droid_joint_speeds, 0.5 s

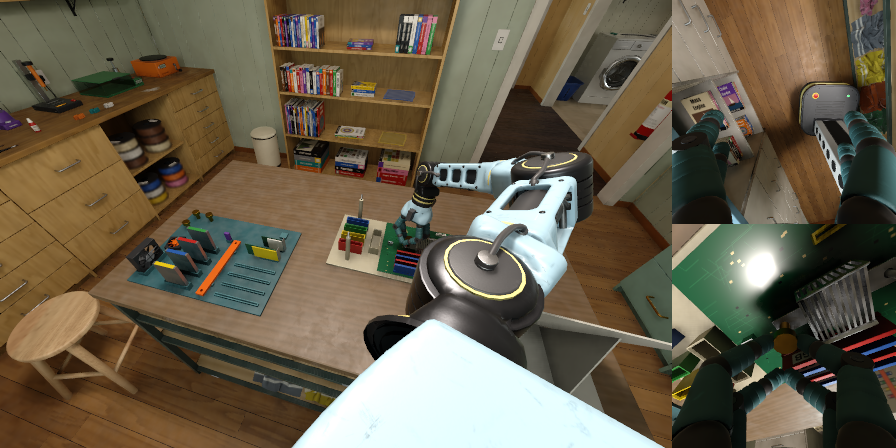R joints 88 107 -119 75 -68 67 -30, 227 -635 73, 4 22 -98, -98 19 0, 19, tips 19 -16 131, 19 19 131, -19 6 127, -19 -6 127. L joints 98 104 -96 139 -90 93 -55, 300 355 232, 0 0 -100, 0 -100 0, 112, tips 19 66 131, 19 -66 131, -19 -66 131, -19 66 131. Torso joints 757. Base. Head -55 44. Camera 99 -70 661, 41 -59 -70, -82 -57 0

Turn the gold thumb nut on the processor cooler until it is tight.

[-0.24, 0.19, 0.14, 0.36, -0.23, -0.57, 2.29, 0.96, 0.000, 0.000, 0.000, 0.000, 0.000, 0.000, 0.000, 0.000, 0.000, 0.000, 0.000, 0.000, 0.00, -0.01, 0.00, 0.00, 0.00, 0.00, 0.00, 0.00, 0.000, 0.000, 0.000, 0.000, 0.000, 0.000, 0.000, 0.000, 0.000, 0.000, 0.000, 0.000, 0.000, 0.000, 0.000, 0.000, 0.00, 0.00]
